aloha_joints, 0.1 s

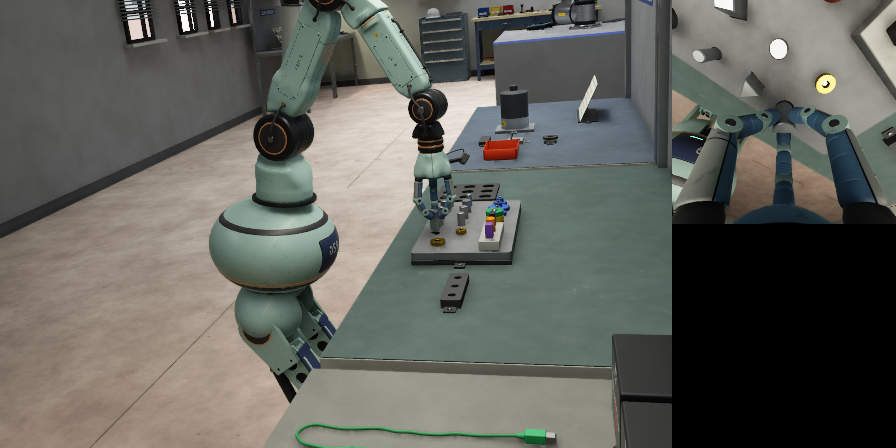R joints 10 15 128 2 31 68, 351 -64 59, -1 0 -100, 17 -99 0, 12, tips 0 -14 146, 12 7 146, -12 7 147. Torso joints 282. Base. Camera 627 -1763 572, -28 92 -29, 96 26 -11
[0.173, 0.255, 2.230, 0.043, 0.536, 1.189, 0.09, 0.000, -0.014, 0.146, 0.012, 0.007, 0.146, -0.012, 0.007, 0.147, 0.282, 0.000, 0.000, 0.000]

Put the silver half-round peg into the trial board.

[0.175, 0.269, 2.233, 0.044, 0.519, 1.178, 0.00, -0.001, -0.003, 0.140, -0.002, 0.001, 0.139, 0.004, 0.000, 0.138, 0.282, 0.000, 0.000, 0.000]
